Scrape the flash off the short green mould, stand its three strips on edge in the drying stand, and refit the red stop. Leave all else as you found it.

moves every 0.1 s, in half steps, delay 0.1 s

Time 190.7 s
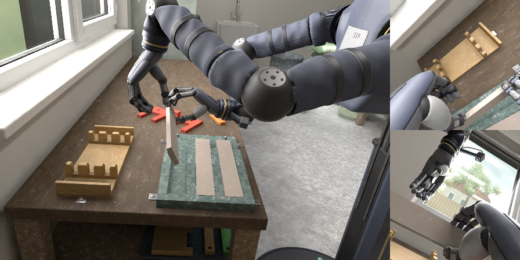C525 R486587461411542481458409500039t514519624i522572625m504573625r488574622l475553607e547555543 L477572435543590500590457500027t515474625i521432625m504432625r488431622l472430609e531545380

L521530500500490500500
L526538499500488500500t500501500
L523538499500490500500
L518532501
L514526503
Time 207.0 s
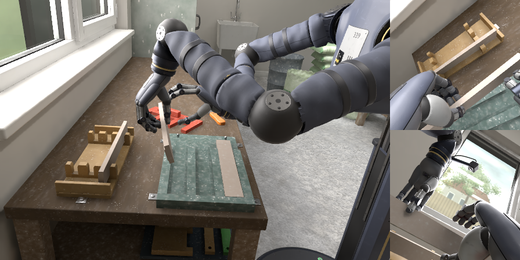C525 R491585464411542481457410500066t515506624i520586626m504587625r487587622l474583611e552560549 L477585436537593503593463504007t518463625i522441623m505442621r488430622l472429609e534552378

R550494526504502481500e514488533 L404502520499506522500
R541508509505502471500t500501500l499504499e506490517 L398504518499506527500
R535516499506504464500e501494507 L393504518499506527500
R534518496504504463500l500501500e499496502 L394508516499506527500
R534520496504504463500 L403514517500506525500
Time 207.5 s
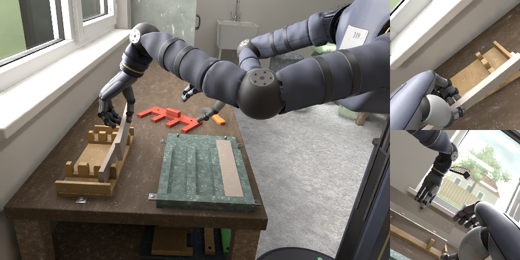C525 R503588467425564486435424498065t515507624i520586626m504587625r487587622l472590609e554558554 L449587441517599501599483499007t518463625i522441623m505442621r488430622l472429609e530546393

R531518497506504464500 L419520514499506522500
R532520495506502464500 L451526509
R532520495504502463500e492494493 L482526504
R532520495505504462500 L498516499
R532518495507504463500 L501504498501500503500
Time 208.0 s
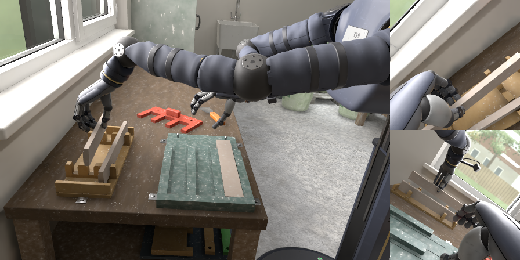C525 R512594467448585490415447498065t515507624i520586626m504587625r487587622l473589609e553557553 L438593444508600500600492497007t518463625i522441623m505442621r488430622l472429609e529544404

R532520495506502464500
R532520495506502464500
R531520497506504464500e490496485
R531522497506504464500e491498488
R530520496505502466500e493500487 L500498500
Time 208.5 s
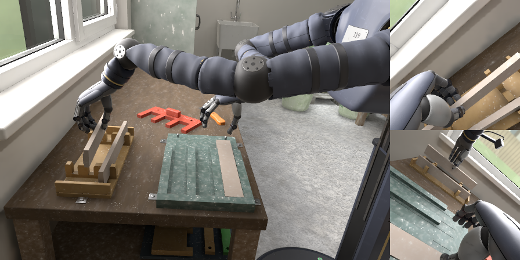C525 R522601466482598497402482499065t515507624i520586626m504587625r487587622l473590609e551557549 L438594443507600500600493497007t518463625i522441623m505442621r488430622l472429609e529544403

R525518496504502468500
R517512498504502477500
R512508500502502488500
hold
R503500499501500498500
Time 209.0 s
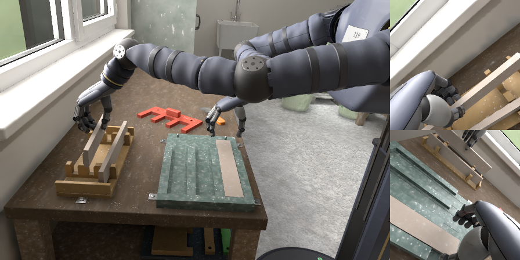C525 R527604465500600500400500500065t515507624i520586626m504587625r487587622l473590609e550558547 L437594443507600500600493497007t518463625i522441623m505442621r488430622l472429609e529544403

hold
hold
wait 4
L503496499
hold
L500498500
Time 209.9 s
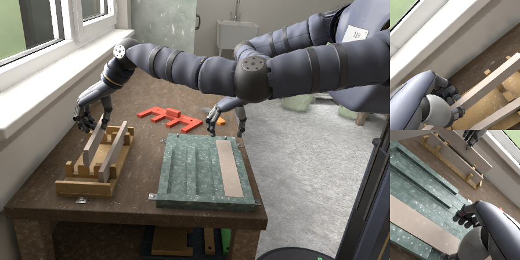C525 R527604465500600500400500500065t515507624i520586626m504587625r487587622l473590609e550558546 L438593443507600500600493497007t518463625i522441623m505442621r488430622l472429609e529544403

hold
R502508501t500505500i501496500m500495500r500495500l500496500 L500498500500502500500
R499522502 L501500498501506498500
R499534502i500496500l500496500 L501502498502508497500
R502542501t500507500m500499500r500499500 L501504498502508497500
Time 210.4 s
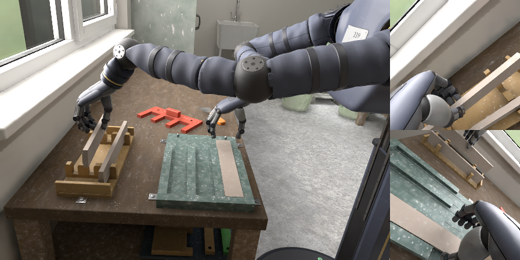C525 R527607466500600500400500500057t515511624i521583626m504583625r488583622l473585609e551560547 L438594443508600500599492494007t518463625i522441623m505442621r488430622l472429609e529544403

R502540501t500501500 L501510498502508497500
R500532500t500499500e504508500 L501518498
R500520500 L502524501
L502530501
L501532498
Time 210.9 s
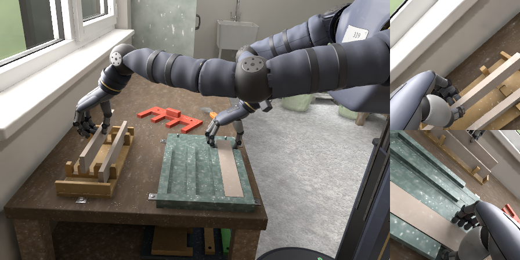C525 R527615466500600500400500500055t515512624i521582626m504582625r488582622l473584609e553562547 L438599443510599501599490489007t518463625i522441623m505442621r488430622l472429609e529546405

L501532498
L500526500
L499518502
L500510500
hold
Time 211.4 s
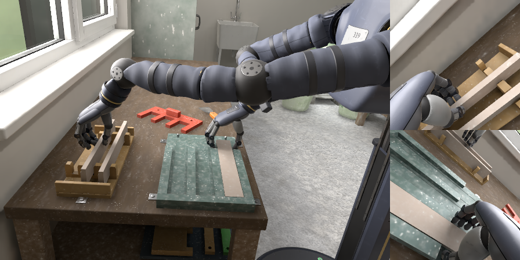C525 R527615466500600500400500500055t515512624i521582626m504582625r488582622l473584609e553562547 L438606443510599501599490490007t518463625i522441623m505442621r488430622l472429609e530547408

hold
hold
hold
Rt500505500i500495500m500495500r500495500l500496500 Lt501484494i499508497m500507497
Lt501500500i500501500m500501500
Rt500505500i500495500m500495500r500495500l500496500 Lt500501500i500499500m500499500r500498500l500498500
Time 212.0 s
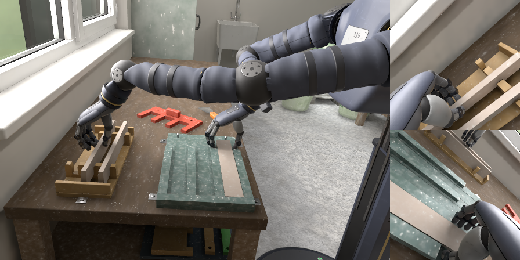C525 R527615466500600500400500500051t515514624i521580626m504580625r488580622l473582609e553562547 L438606443510599501599490490007t519464625i522441623m505442621r488430622l472429609e530547407

Rt500504500i500494500m500495500r500495500l500496500 Lt500502500i500497500m500497500r500497500l500497500
Rt500504500i500494500m500495500r500495500l500496500 Lt500503499i500496500m500496500r500495500l500495500
Ri500497500m500495500r500494500l500496500 Li500496500m500496500r500497500l500497500
Rt500501500m500500499r500494500l500494500 Lt499504500r500501500l500501500
Rt501516498i500492498m500497499r500498499l500494500 Lt498505500i500498501m499498502r500505500l500504500
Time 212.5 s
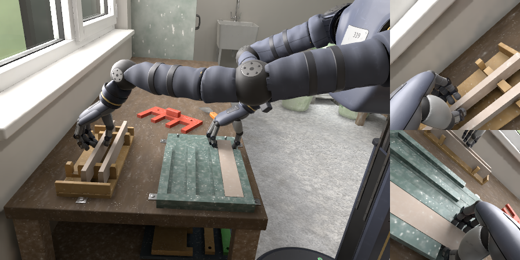C525 R527615466500600500400500500043t515516624i521574626m504574625r487573622l473575609e553562547 L438606443510599501599490490017t519469624i522436623m505437622r488426622l472425609e530547407

Rt502531492i500484496m500494498r500496499 Lt497505500i499499501m499498502r500506500l500506500
Rt504541486i500479494m500490497r500494498 Lm499498503
Rt503539486r500494499 Li499499501m499498502
Rt503539486i499477494m500488497l500498500 Lt499500500r500501500
Lm500499500
hold
R500500500m501488497r501493498
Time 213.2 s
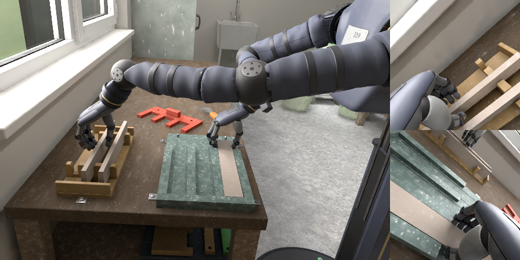C525 R527615466500600500400500500039t515519624i521573626m504573625r487573622l473569609e553562547 L438606443510599501599490490025t515473624i521433625m504434625r488432622l472430609e530547407

hold
hold
L499502502
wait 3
Rr500494499l499493500
Rl500488498
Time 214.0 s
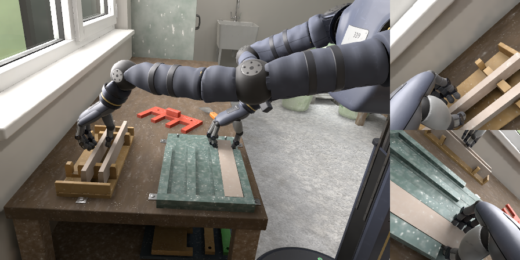C525 R527615466500600500400500500039t515519624i521573626m504573625r487573622l473569609e553562547 L438606443510599501599490490025t515473624i521433625m504434625r488432622l472430609e530547408

Rl501488498
Rl502490498
hold
hold
hold
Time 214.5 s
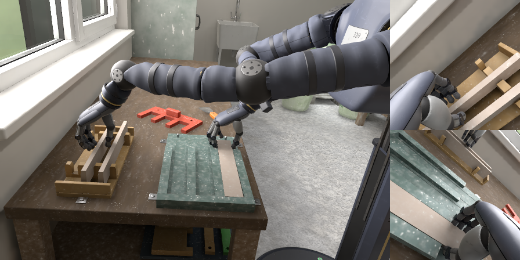C525 R527615466500600500400500500039t515519624i521573626m504573625r487573622l474553607e553562547 L438606443510599501599490490025t515473624i521433625m504434625r488432622l472430609e530547408

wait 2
R502488501496500500500 L501488498
R501474503488500500500 L501472498
R499454506481502501500 L505448498
R498438508476502502500 L513432498500498496500
R488436505476500510500 L533428494499498490500e495482451
